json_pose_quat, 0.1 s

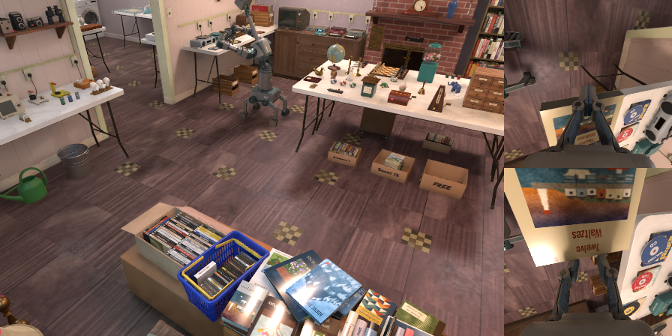R 539 -47 528, 28 -2 -96, 96 -3 28, 32. L 543 112 525, 35 0 -94, 94 -2 35, 0. Base. Camera -1854 3735 1637, 40 -73 -56, -88 -48 0
{"right": {"position": [0.539, -0.047, 0.528], "rotation": [0.107, 0.712, 0.688, 0.094], "gripper": 0.032}, "left": {"position": [0.543, 0.112, 0.525], "rotation": [0.123, 0.702, 0.690, 0.126], "gripper": 0.000}, "base": [0.000, 0.000, 0.000]}

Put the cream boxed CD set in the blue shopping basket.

{"right": {"position": [0.538, -0.043, 0.529], "rotation": [0.100, 0.709, 0.690, 0.102]}, "left": {"position": [0.543, 0.105, 0.526], "rotation": [0.125, 0.704, 0.688, 0.123]}, "base": [0.000, 0.008, 0.001]}
